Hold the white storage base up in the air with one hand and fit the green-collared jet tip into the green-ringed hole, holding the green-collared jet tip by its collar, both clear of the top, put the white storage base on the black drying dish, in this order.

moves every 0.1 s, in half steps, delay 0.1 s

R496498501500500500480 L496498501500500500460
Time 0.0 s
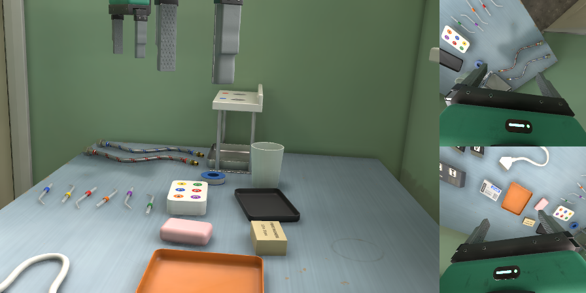C514 R492518378500600501446499584110e448477297 L450523510499600500446499584110e359481528

R495502507500506500500 L498500498500502500460
R495508517500514502500 L499504494500506498460
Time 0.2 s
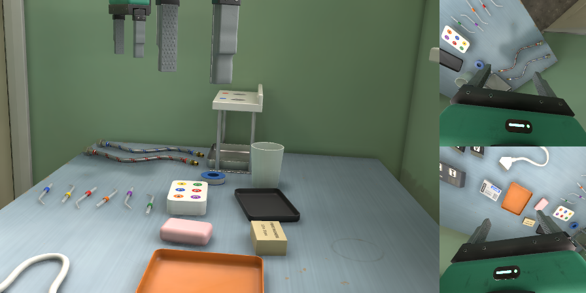C514 R492518378500600501447499585093e448477297 L450523510499600500446499584084e359481528

R495516527503524504500 L500506492500510498460
R495520536503530504500 L502506489500512498465
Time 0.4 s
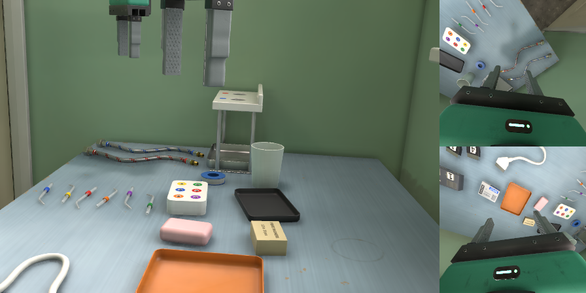C514 R492520380499600501452498588090e449477298 L450524509500600500448500586044e359481528

R494524540503534504500 L504506487498512498500
R493526544503538505500 L503508485498514498500
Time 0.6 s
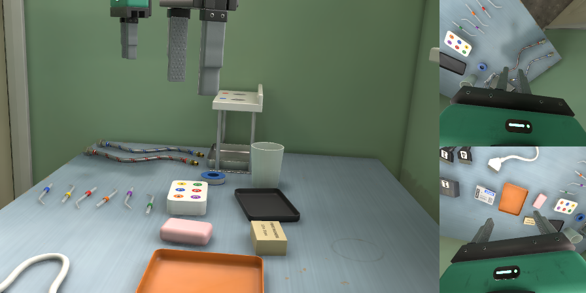C514 R491523384497600502463497593090e450477300 L451525508500600500452500588020e359482528

R493526544503538505500 L503510485500516498500
R493526544503538505500e513492534 L503512483499518496500
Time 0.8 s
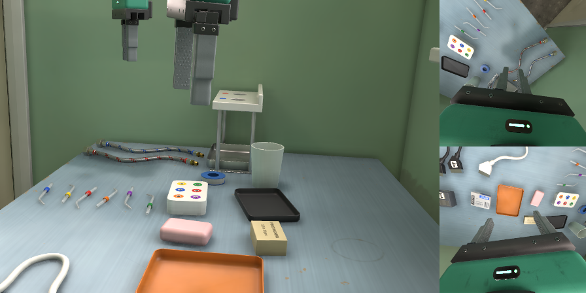C514 R491526389495600504477495597090e452477303 L452526507500600499457501590020e360483527

R493526544503538505500 L502512481499518496500
R493526544503538505500 L502512481498518498500
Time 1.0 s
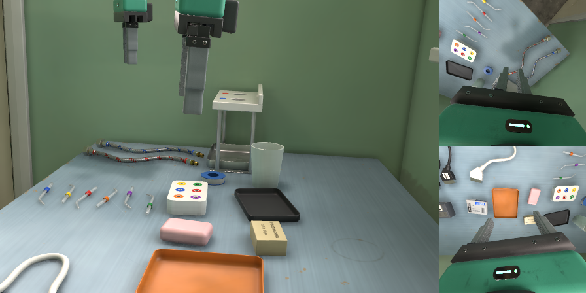C514 R491529393494600505491494599090e453476306 L452527505502600499464502593020e360484527

R493526546503538505500 L504512481498518498500
R495528546505538503500 L507512482499518496500
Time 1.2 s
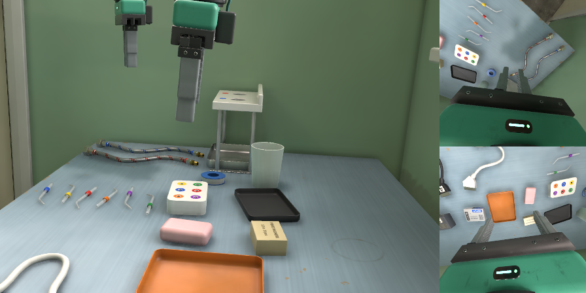C514 R490532398492599507506493600090e454476309 L453529503502600498470503595020e361485527

R493528546505538503500 L505510483499520496500
R493526544503538505500 L502510481497520496500
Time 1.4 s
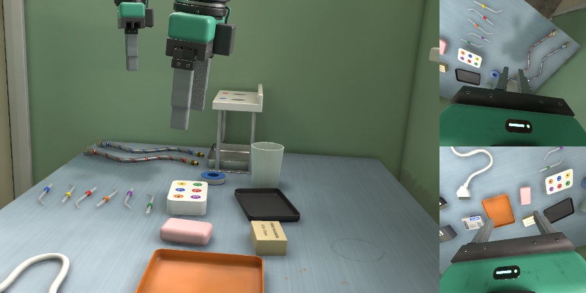C514 R490535403492599510520492598090e456476313 L454530501503600497477503597020e362486527

R493524544503538505500e511498536 L504512479497518496500e511508496
R495526544503538505500e511498535 L504514481500518498500e511506492
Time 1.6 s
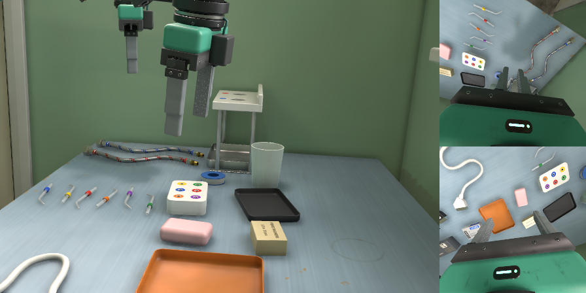C514 R489538408491599512534492594090e457477316 L455531498504600496484505599020e362487527

R495526544503538505500e511502535 L504512481500518498500e511508492
R495526544503538505500e511504535 L505512483499518496500
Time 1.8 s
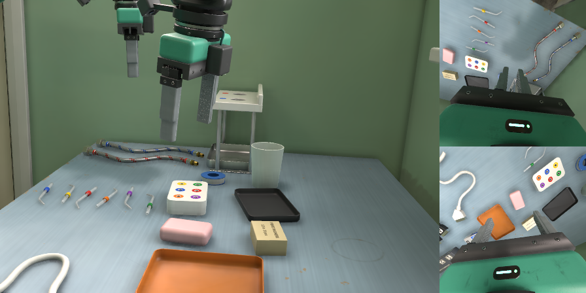C514 R489541413491599514547492588090e458476319 L455533496504600496491505599020e363487526

R495526546505538503500 L505510483497520496500
R495526546505538503500 L504510481498520498500
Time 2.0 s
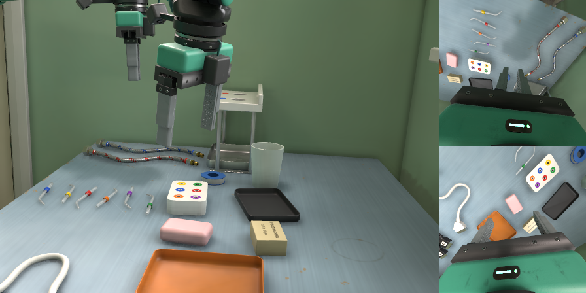C514 R489544418491598516560492580090e459476323 L456535495505600495498505600020e364488526

R493528544503538505500 L504512479500518498500
R495526544503538505500 L504512481499518496500
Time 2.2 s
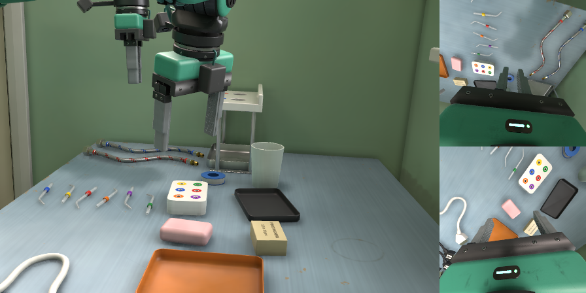C514 R489547423492598519571492570090e460477326 L457536492505600494505506600020e365489525

R495526546503538505500 L503512483497518496500
R495526544503538504500 L503512483497518496500
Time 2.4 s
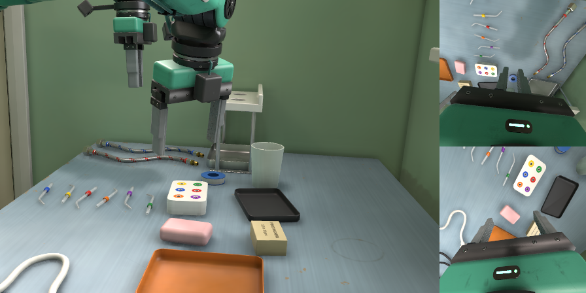C514 R488550427493597521580493559090e461477329 L458537490506600493512507599020e365490525

R495528544503538504500e506502542 L505512483500518498500
R496530544505538505500e505500544 L503510483500516498500
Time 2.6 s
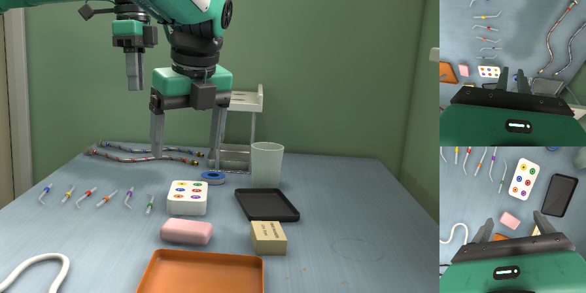C514 R488554432494597523588494547090e462478333 L458539488507599491519507598020e366492525

R496534544505540505500e507508544 L503508485500514498500
R496536542503538504500e507512544 L502506487500514498500
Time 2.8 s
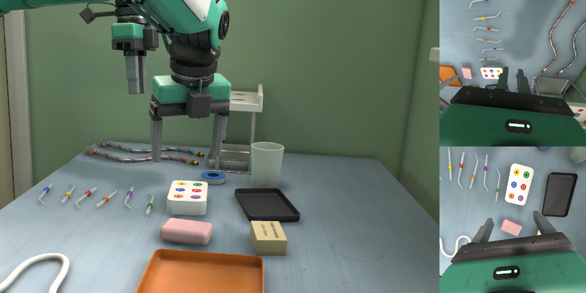C514 R488557437495597525594496534090e462478337 L459540487506599491524507597020e367493524

R496542540503536504500e507514544 L502506487500512498500
R495546536503534505500e506518540 L500506490500510498500
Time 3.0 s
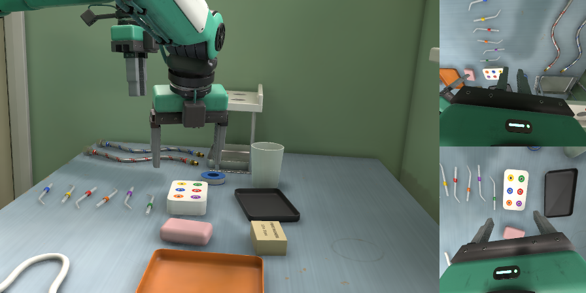C514 R488562441497596526598497520090e463478342 L459541485507599490529507595020e368493523

R495544527503528504500e506518538 L500504492500508498500
R498538521502522502500e504516532 L500502492498506498500
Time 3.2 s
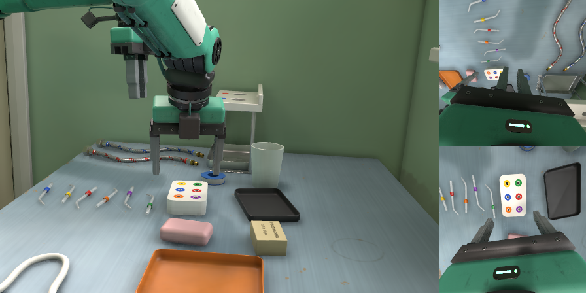C514 R488567445498596527600500508090e463480346 L460542484507599490533507594020e368494523

R499524515502514502500e503512524 L499500494498504498500
Re502510510
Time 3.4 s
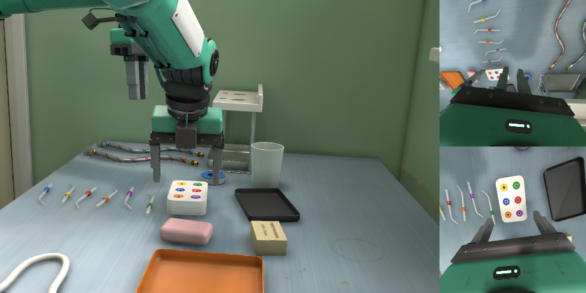C514 R488571447500596528600500501090e464481349 L460542483507599489535508593020e368494523

hold
hold
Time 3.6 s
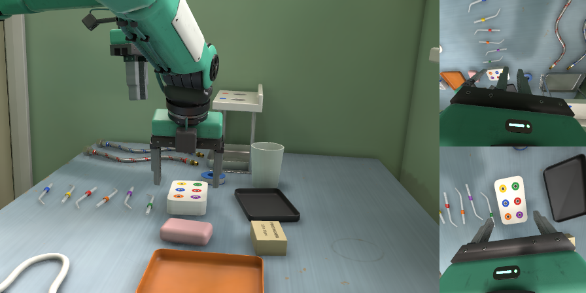C514 R488572447500596529600501499090e464482350 L460542483507599489535508593020e368495523

hold
hold
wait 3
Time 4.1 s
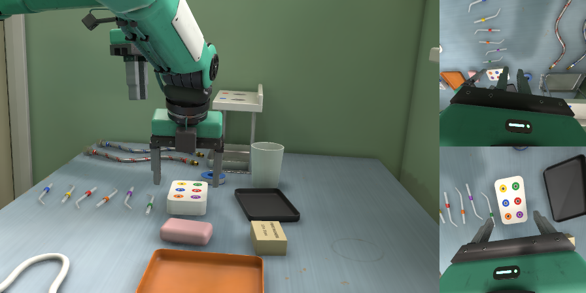C514 R488572447500596529600500500090e464482350 L460542483507599489535508593020e368495523

R496496499 L496498499
L496496499
R496496501
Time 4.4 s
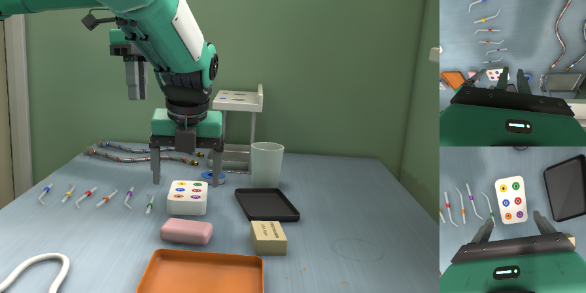C514 R487571447500596529600500500090e464482349 L460542483507599489535508593020e368495523

hold
hold
R498500498
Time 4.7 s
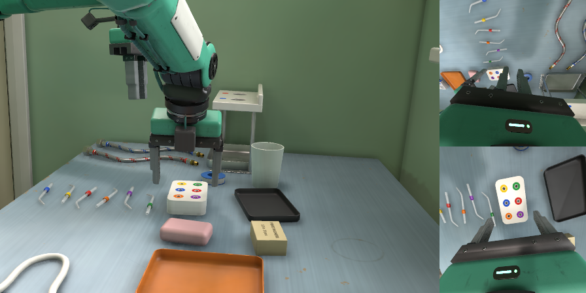C514 R487571447500596529600500500090e464481350 L460542483507599489535508593020e368494523

R500512498500502498500
R502526500e507530505
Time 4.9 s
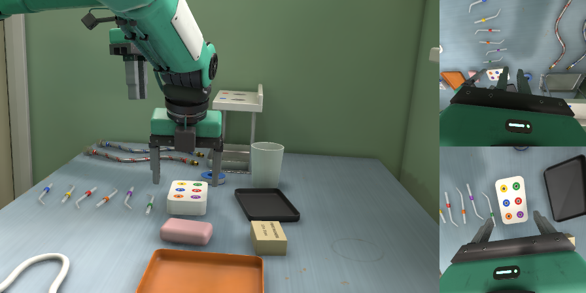C514 R487572447500596529600500499090e464481350 L460542483507599489535508593020e368494523

R500532502e510544500
R500532500e508538500
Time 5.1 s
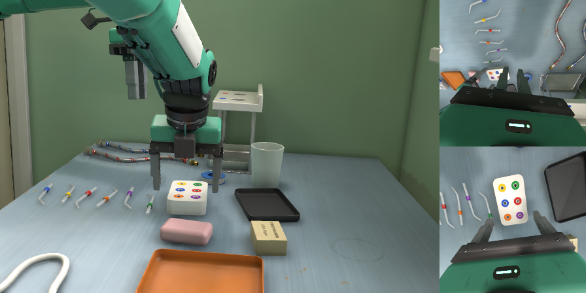C514 R488575447501596528600500499090e464484350 L460542483507599489535508593020e368495523

R500524498e504520507
R498518498
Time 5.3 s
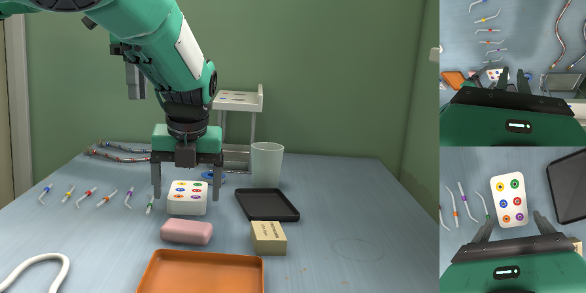C514 R488579447501596528600500499090e465488350 L460542483507599489535508593020e368494523

R496510501
hold
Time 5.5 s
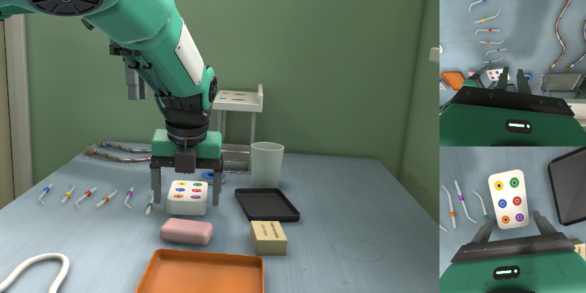C514 R488581447501596528600500499090e465488350 L460542483507599489535508593020e368495523

hold
hold
R498498500500502500460
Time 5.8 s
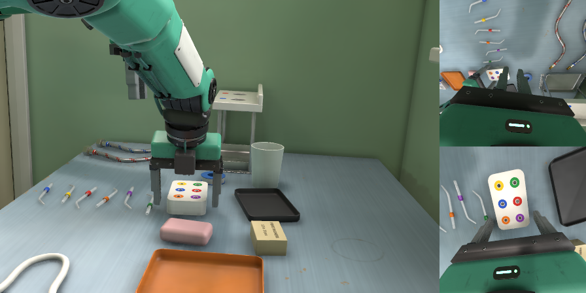C514 R488581447501596528600500499090e465489350 L460542483507599489535508593020e368495523

R498498500500502500460
R498496500500500500460
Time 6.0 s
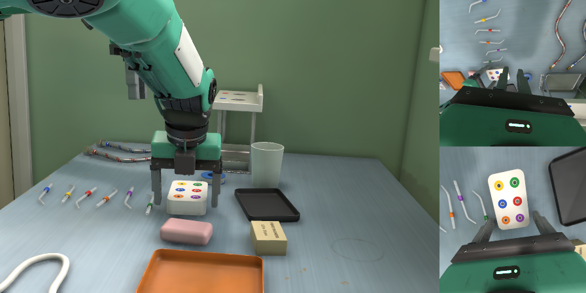C514 R488581447501596528600500498077e465489350 L460542483507599489535508593020e368495523

R498496498500500500490
R498482498502498500490 L499502494500506500500
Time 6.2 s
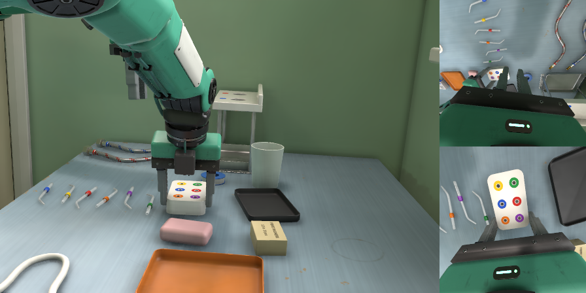C514 R488581447501596528600500498067e465489350 L460542483507599489535508593020e368495523

R498458500504492499490 L501508485500514498500
R506438501504484499500 L504514477499522496500
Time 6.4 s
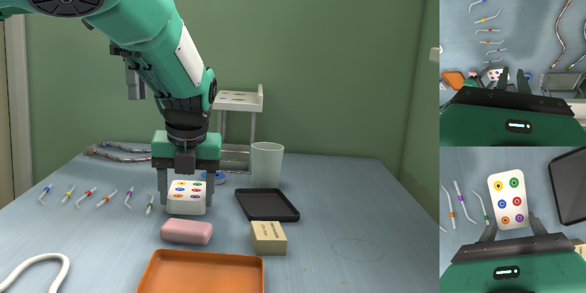C514 R488580447501596529600500498067e465488350 L460542483507599489537508593020e369495523

R525430501506478499500 L507518472499528496500
R547440503510470498500 L510520467499532496500
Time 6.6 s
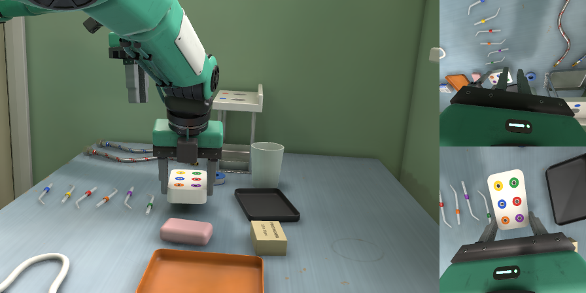C514 R489574447499595530600499504067e465487348 L461544481507599488544508590020e369496522

R570460502510466500500 L511524463497534495500e521516482
R580476502510464500500 L511526463497536495500
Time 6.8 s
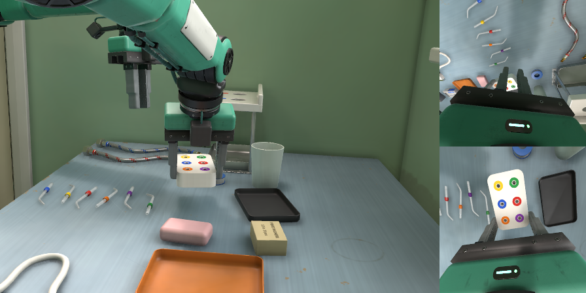C514 R494567448497594533599498515067e465488346 L462546477507599486554508584020e371498521

R582482502512464500500 L511524463497536495500
R578486501512466498500 L509524464497536495500
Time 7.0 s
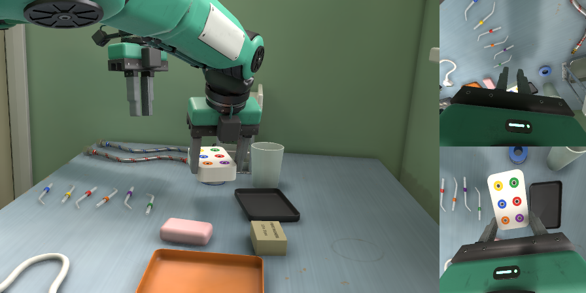C514 R503565448491593535596498528067e466492348 L463549473507598484565508576020e373500519

R569486500510470498500 L509524464497536495500
R556488503508476498500 L509524464497536495500
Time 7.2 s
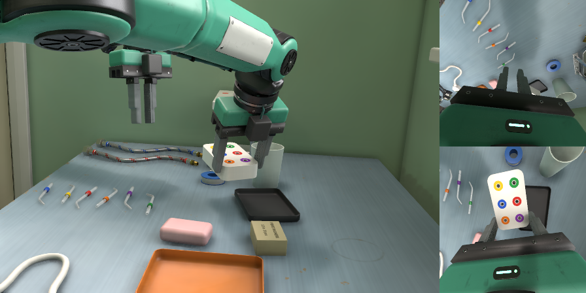C514 R512564447487592538592497540067e467497351 L465552469506598482575507566020e375502517

R543490502505480497500 L509526464497536495500
R527492501504488497500 L509528464499536494500
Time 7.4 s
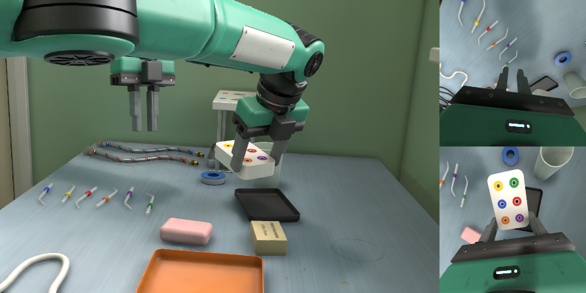C514 R518563447483591539587495548067e467500356 L466555465505598480583507555020e377505515

L509528464499536494500e521522471
L509530464497536495500e519518472
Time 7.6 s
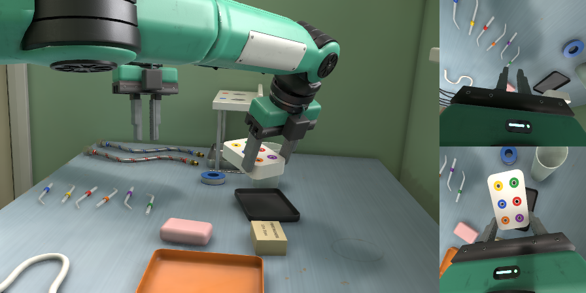C514 R522562447482590539585494553067e466502360 L467558461505598479590505543020e379507512

L507534466497536495500
L508540468497534495500
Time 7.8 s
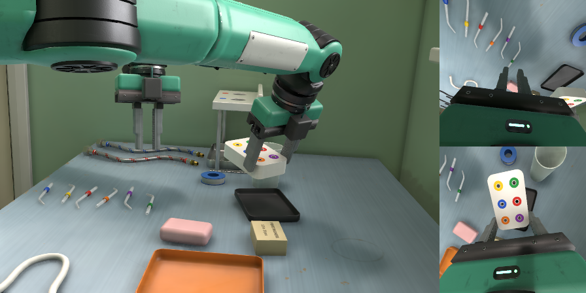C514 R522562447482590539585494553067e466501360 L468562457503597477595504530020e381509509

L507544472497532495500
L504540479499526496500
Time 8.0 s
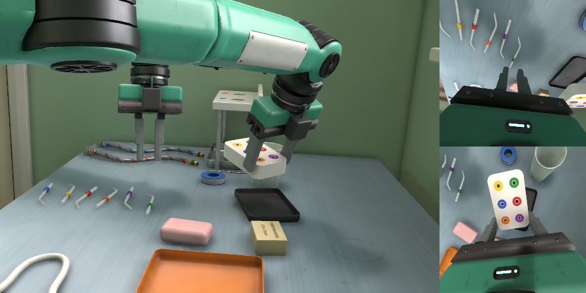C514 R522562447482590539585494553067e466502360 L469566454502597475598503518020e383512506

L503534483499522496500
L502522487499514496500
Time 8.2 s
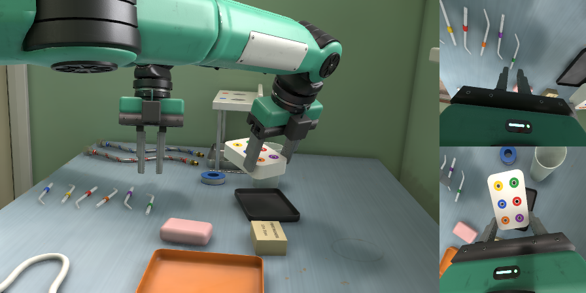C514 R522562447482590539585494553067e466502360 L470571451500597474600501507020e384515504

L499510494500506498500
hold
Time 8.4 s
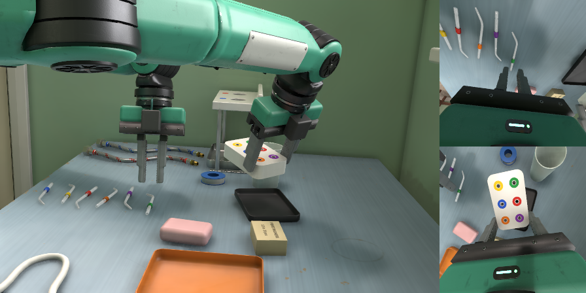C514 R522562447482590539585494553067e466501360 L471574449500597474600500501020e385517503

hold
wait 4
L496512501
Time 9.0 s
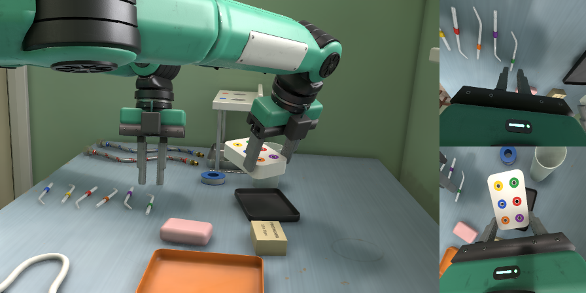C514 R522562447482590539585494553067e466501360 L471574449500597474600500501020e385517502

L496526501
L496532501
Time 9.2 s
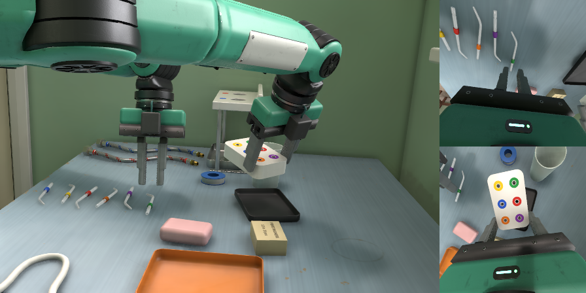C514 R522562447482590539585494553067e466501360 L471575449500597474600500501020e385518502

L496530501
L496526499
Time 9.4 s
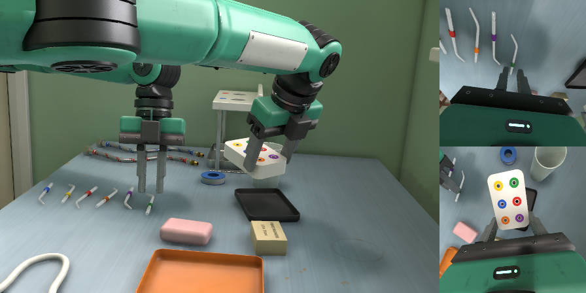C514 R522562447482590539585494553067e466502360 L471579449500597474600500501020e385520502

L496522499
L496516501500500500500
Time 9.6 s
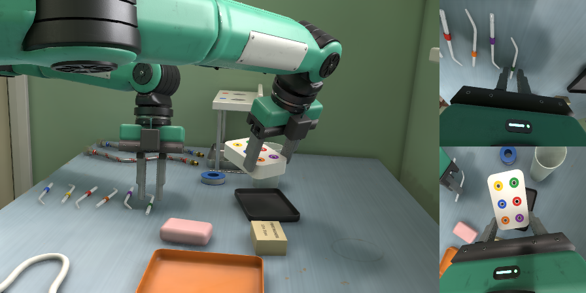C514 R522562447482590539585494553067e466502360 L471582449500597474600500501020e385522502

L496512501e505502493
hold
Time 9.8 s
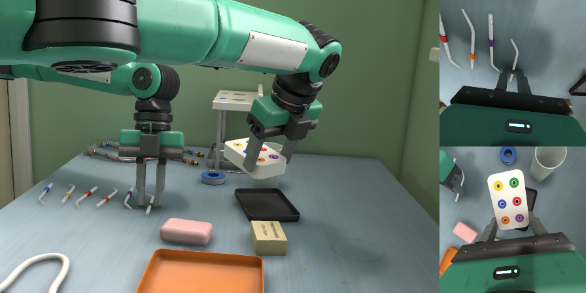C514 R522562447482590539585494553067e466502360 L470584449500597474600500501020e385523502

hold
hold
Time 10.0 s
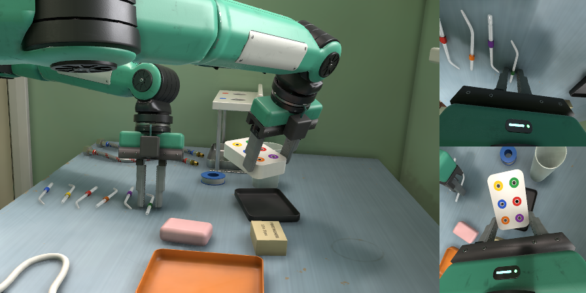C514 R522562447482590539585494553067e466502360 L470585449500597474600500501020e385522502

L498502498500500500480
hold
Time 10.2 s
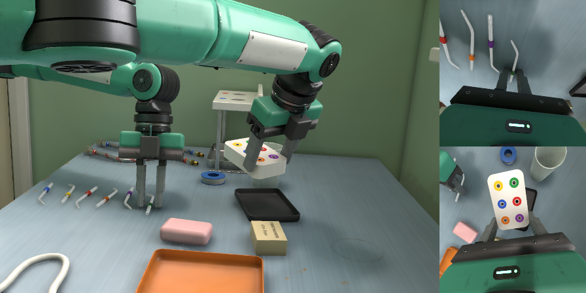C514 R522562447482590539585494553067e466502360 L470585449500597474600500501020e385522502

hold
L498502500
